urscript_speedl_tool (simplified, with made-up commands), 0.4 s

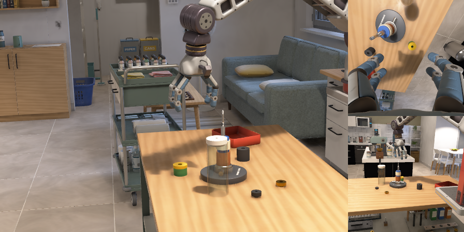R 46 345 1626, -7 99 13, -91 -1 -41, 95, tips 19 -56 147, 18 56 147, -18 56 147, -18 -55 147. Camera 572, -1 23 97, 100 3 0

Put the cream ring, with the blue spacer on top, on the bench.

speedl(in_tool([0.113, -0.117, -0.098, 0.07, -0.15, 0.42]), a=5)
rq_move(61)
set_thumb([0.000, 0.000, 0.000])
set_index([0.000, 0.000, 0.000])
set_middle([0.000, 0.000, 0.000])
set_ring([0.000, 0.000, 0.000])
